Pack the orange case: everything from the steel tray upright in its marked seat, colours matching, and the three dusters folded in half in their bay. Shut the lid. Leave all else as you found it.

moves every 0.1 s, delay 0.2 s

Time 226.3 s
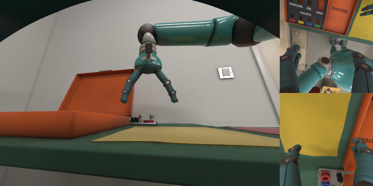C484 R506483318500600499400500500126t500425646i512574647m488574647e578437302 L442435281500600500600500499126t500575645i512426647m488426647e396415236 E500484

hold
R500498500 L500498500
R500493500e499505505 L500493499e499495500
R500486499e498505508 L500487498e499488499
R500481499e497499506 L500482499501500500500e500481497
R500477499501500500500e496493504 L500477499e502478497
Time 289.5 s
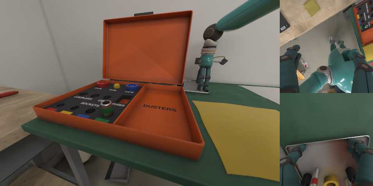C522 R580537373500600501463500407108t500438645i512562646m488562646e610448311 L426429221500600500573500568126t500575645i512426647m488426647e431405155 E457523

R508500498t500499501i500499501
R507500498
hold
R504501499t500499500
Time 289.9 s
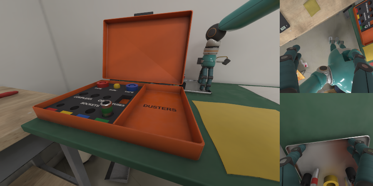C522 R582537373500600501463501407108t500437645i512562646m488562646e610447310 L426429221500600500573500568126t500575645i512426647m488426647e431405155 E457523

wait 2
R505501499t500499499
R506501499
R507501498
R508501498
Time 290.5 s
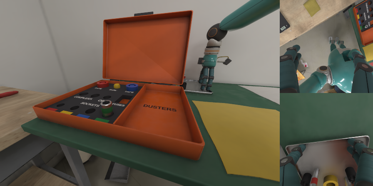C522 R583537372500600501463501407108t500437646i512562647m488562646e610446310 L426429221500600500573500568126t500575645i512426647m488426647e431405155 E457523

R510501497i500500499
R512501497
R514501496
R515500496t500499500
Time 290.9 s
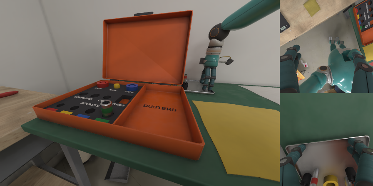C522 R585537372500600501463500407108t500437645i512562647m488562646e611445309 L426429221500600500573500568126t500575645i512426647m488426647e431405155 E457523

R516500496
R516500496
R516500495i500500501
R516500496
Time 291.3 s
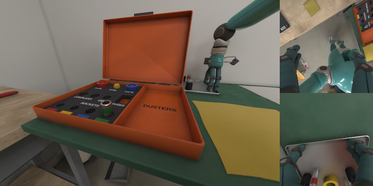C522 R590537370500600501463501407108t500437645i512562646m488562646e611443307 L426429221500600500573500568126t500575645i512426647m488426647e431405155 E457523

R516500496
R517500496
R516501495
R516501495
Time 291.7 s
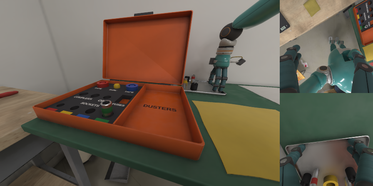C522 R596537369500600501463501407108t500437645i512562647m488562646e612441305 L426429221500600500573500568126t500575645i512426647m488426647e431405155 E457523

R516501495
R517501495
R517500496
R517500496
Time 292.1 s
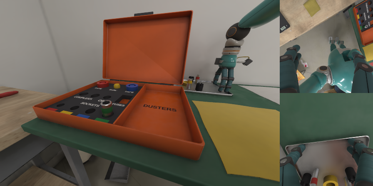C522 R602537367500600501463501407108t500437645i512562647m488562646e612439304 L426429221500600500573500568126t500575645i512426647m488426647e431405155 E457523

R516501496i500500499
R517501495
R517500495
R517500495
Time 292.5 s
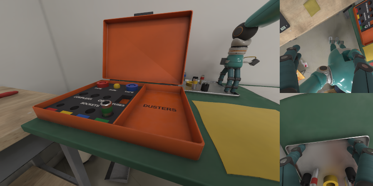C522 R608537366500600501463501407108t500437645i512562647m488562646e613438302 L426429221500600500573500568126t500575645i512426647m488426647e431405155 E457523

R516500496
R516500496
R515500496
R516500495
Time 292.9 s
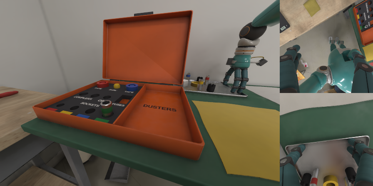C522 R614537364500600501463501407108t500437645i512562646m488562646e613437301 L426429221500600500573500568126t500575645i512426647m488426647e431405155 E457523

R516500495t500500499
R516500496t500501500i500501501
R513500497
R512500497
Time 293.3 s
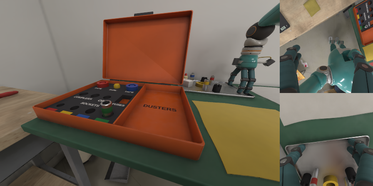C522 R619537362500600501463501407108t500437645i512562646m488562646e613436300 L426429221500600500573500568126t500575645i512426647m488426647e431405155 E457523

R511500497t500499500
R509500497i500499500
R507500498
R506501499
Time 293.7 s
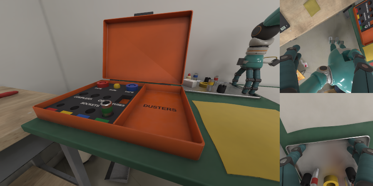C522 R623537361500600501463501407108t500438645i512563647m488562646e614436300 L426429221500600500573500568126t500575645i512426647m488426647e431405155 E457523

Rt500499500
hold
Ri500499500
hold
R502500499
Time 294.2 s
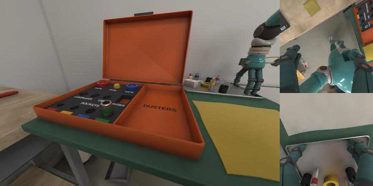C522 R625537361500600501463501407108t500437645i512562647m488562646e614436300 L426429221500600500573500568126t500575645i512426647m488426647e431405155 E457523

R501499500
R499496501499501500500t500499500i500499500
R497491502499502500500
R494487503500504500500t500499500
R494481504500508500500
R495476505500512500500t500501500
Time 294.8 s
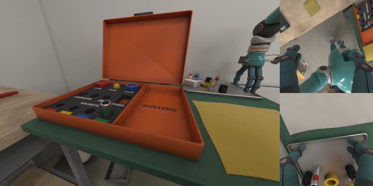C522 R624534361500600500461500408108t500436645i512562647m488562646e614436299 L426429221500600500573500568126t500575645i512426647m488426647e430405155 E457523

R494475508500515500500t500501500
R491478510500516500500
R490484511500516500500
R490490511500516500500
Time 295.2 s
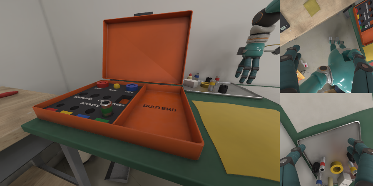C522 R621524364500600500445500417108t500437645i512561647m488562646e613433298 L426429221500600500573500568126t500575645i512426647m488426647e430405155 E457523

R489495512500517500500
R488498513500517500500
R487499514500517500500
R486499514500517500500
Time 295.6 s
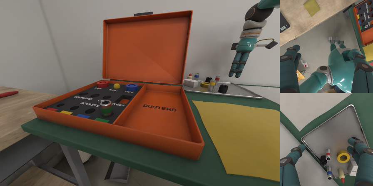C522 R616520369500600500426500433108t500437645i512561647m488562646e612433299 L426429221500600500573500568126t500575645i512426647m488426647e430405155 E457523

R487499514500516500500
R487499513500515500500
R489499511501513500500
R492500509501511500500
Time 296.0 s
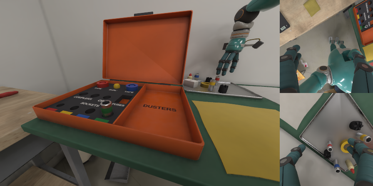C522 R610520375500600499412500453108t500437645i512561647m488562646e611438304 L426429221500600500573500568126t500575645i512426647m488426647e431405155 E457523

R494500506500508500500
R496500505500505500500
hold
R499500500
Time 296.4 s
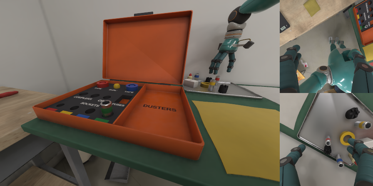C522 R607520378500600500406500467108t500437645i512561647m488562646e611441306 L426429221500600500573500568126t500575645i512426647m488426647e430405155 E457523

hold
R500500500
Rt500504500i500496500m500495500
R500502500t500512500i500488500m500487500
R500504500i500488500m500487500
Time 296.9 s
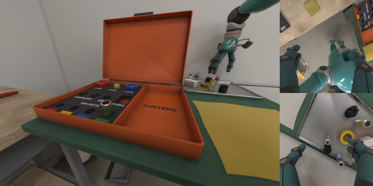C522 R607520379500600500405500467108t500437645i512561647m488562646e610441307 L426429221500600500573500568126t500575645i512426647m488426647e430405155 E457523

R499507500t500508500i500488500m500487500
R499509500t500505500i500488500m500487500
R500510500t500505500i500488500m500487500
R500511500t500506500i500488500m500488500
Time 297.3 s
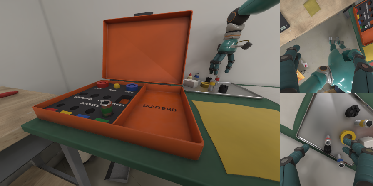C522 R607521379500600500405500467084t500448646i512549647m488548646e610442307 L426429221500600500573500568126t500575645i512426647m488426647e430405155 E457523

R500510500t500508500i500488500m500488500
R500510500t500509500i500488500m500488500
R500507500t500509500i500488500m500490500
R499505500t500512500i500495500m500495500
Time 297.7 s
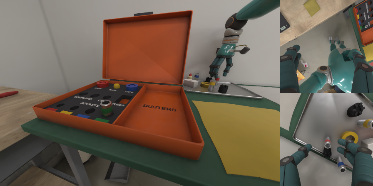C522 R606526379500600500405500467062t500455646i512535647m488533646e610444308 L426429221500600500573500568126t500575645i512426647m488426647e430405155 E457523

Rt500512500i500495500m500497500
Rt500512500
Rt500502499i500495499m500496499
Rt500503500i500499500m500499500
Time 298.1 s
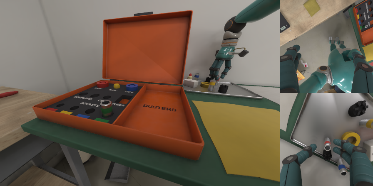C522 R606528379500600500405500467040t500468646i512525647m488524646e610445309 L426429221500600500573500568126t500575645i512426647m488426647e430405155 E457523

Rt500503499i500498499m500499500
Rt500503500i500497500m500498500
Rt500504500i500496500m500496500
Rt500504501
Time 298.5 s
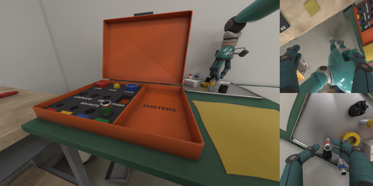C522 R606528379500600500405500467030t500475645i512521646m488522646e610444308 L426429221500600500573500568126t500575645i512426647m488426647e430405155 E457523

Rt500504500i500496500m500496500
Rt500505500i500496500m500496500
Rt500505500i500496501
Rt500505500i500496500m500496500
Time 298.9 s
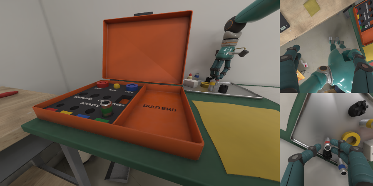C522 R606528379500600500405500467023t500479646i512518646m488518646e610444308 L426429221500600500573500568126t500575645i512426647m488426647e430405155 E457523

Rt500505500i500495500m500496501
Rt500505500i500494500
Rt500505500i500498500m500496500
Rt500499500i500500499m500494500
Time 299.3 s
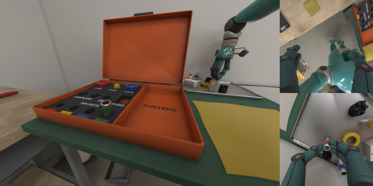C522 R606528379500600500405500467012t500484645i512513647m488514646e610444308 L426429221500600500573500568126t500575645i512426647m488426647e430405155 E457523

Rt500506497i500495497m500495498
Rt500511495i500490496m500493497
Rt500512495
Rm500494497
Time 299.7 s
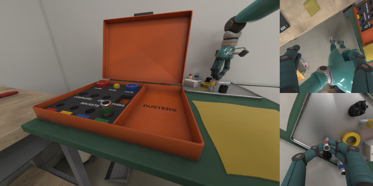C522 R606528379500600500405500467009t500486646i512512646m488511647e610444308 L426429221500600500573500568126t500575645i512426647m488426647e430405155 E457523

hold
Rm500493497
hold
hold
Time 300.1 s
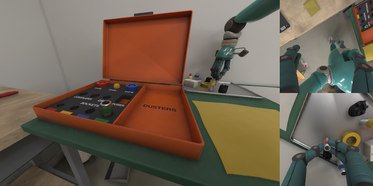C522 R606528379500600500405500467007t500487645i512511646m488511646e610444308 L426429221500600500573500568126t500575645i512426647m488426647e430405155 E457523

R500496500
R500491500
R500484500
R499477499
R496470495
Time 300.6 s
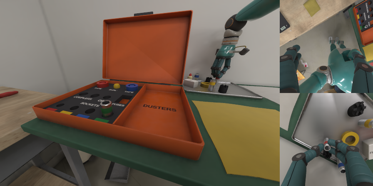C522 R606526379500600500405500467007t500487645i512511646m488511646e610444308 L426429221500600500573500568126t500575645i512426647m488426647e430405155 E457523

R492468488500498500500
R483476476500494500500t500512495i500490497m500492497
R474486465500491500500t500513494i500489496m500491496
R470494460499490500500t500514493i500488495m500490495
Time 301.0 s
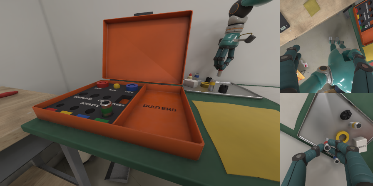C522 R604513375500600500406500465007t500487645i512511646m488511646e611438304 L426429221500600500573500568126t500575645i512426647m488426647e430405155 E457523

R470497460499490500500t500514494
R470498460499491501500m500490496
R470498460500491501500
R469498460500490501500
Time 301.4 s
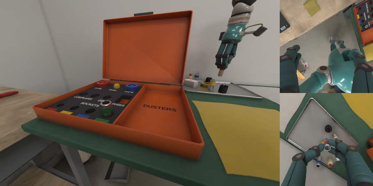C522 R591511358501600500412501452006t500488645i512511647m488511646e611425293 L426429221500600500573500568126t500575645i512426647m488426647e430405155 E457523

R469498461499490500500
R467498463499490500500e505497485
R465499466499491501500t500512495i500489496m500491496e511507491
R461499469499491501500t500510496i500490496m500492497e508508499
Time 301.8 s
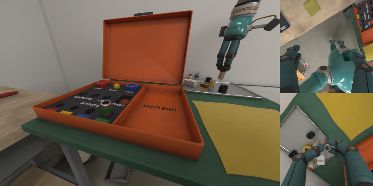C522 R578510341501600500420501440006t500488645i512511646m488511646e610418283 L426429221500600500573500568126t500575645i512426647m488426647e431405155 E457523

R457498474500491500500t500512495i500489496m500491497e502506509
R454499479500492500500t500514494i500488495m500489496
R453500484499493501500
R451501489499493501500
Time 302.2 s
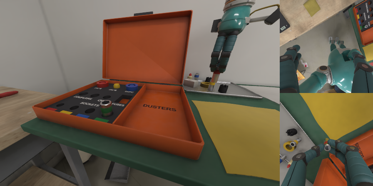C522 R563509329501600500428501431007t500487645i512511647m488511646e613420283 L426429221500600500573500568126t500575645i512426647m488426647e430405155 E457523

R451501493500494501500
R454501496500495500500
R458500497500495501500
R457500497500495501500e472570555
